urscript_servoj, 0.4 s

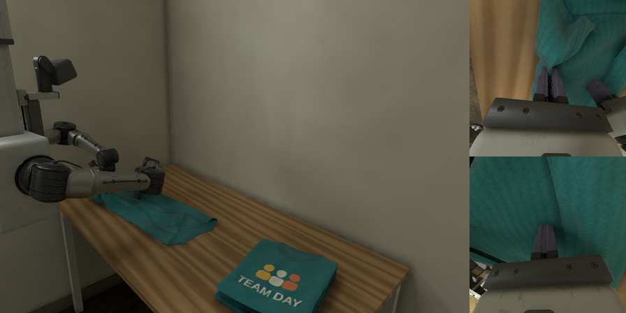R joints 74 5 -88 62 99 -80 -31, 550 65 20, -30 27 -91, 95 -5 -32, 0. L joints 90 29 -102 119 84 -93 -2, 412 110 86, 1 24 -97, 100 -5 0, 5. Torso joints 216. Base. Camera -346 -1194 690, 77 57 -29, 60 -80 3
servoj([1.2940, 0.0920, -1.5281, 1.0858, 1.7346, -1.3958, -0.5348]) # right
rq_move(255) # right
servoj([1.5736, 0.5018, -1.7880, 2.0779, 1.4575, -1.6229, -0.0353]) # left
rq_move(241) # left
set_torso([0.216])
set_base([0.000, 0.000, 0.0000])

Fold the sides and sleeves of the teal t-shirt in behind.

servoj([1.2887, 0.0939, -1.5302, 1.0875, 1.7318, -1.3906, -0.5352]) # right
rq_move(253) # right
servoj([1.5761, 0.4930, -1.7782, 2.1368, 1.4724, -1.6378, 0.0309]) # left
rq_move(237) # left
